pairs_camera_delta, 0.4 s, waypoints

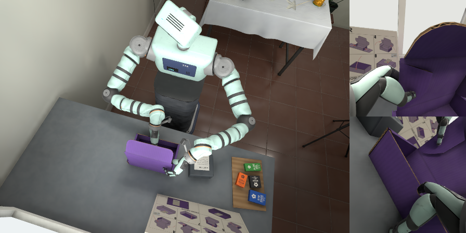R -118 152 1090, -21 46 86, -4 88 -48, 78, tips 13 -6 104, 18 83 106, 4 86 105. L -42 236 906, -79 12 60, 20 -87 44, 3, tips 12 -30 103, 17 -46 105, 3 -47 105. Base. Camera 1863, 6 -44 -90

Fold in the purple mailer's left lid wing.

R: position x=-1 y=-2 z=+0 rotation rx=+1.4 ry=-0.2 rz=+0.1 grip=-10 thumb thumb_x=-1 thumb_y=+4 thumb_z=+0 index index_x=+1 index_y=-13 index_z=+2 middle middle_x=+0 middle_y=-1 middle_z=+0 | L: position x=+52 y=+15 z=-3 rotation rx=+0.2 ry=+0.1 rz=-0.1 grip=+8 thumb thumb_x=-1 thumb_y=+6 thumb_z=+0 index index_x=+0 index_y=-8 index_z=-1 middle middle_x=+0 middle_y=-8 middle_z=+0 | base forward=+0 left=+0 turn_left=+0.0
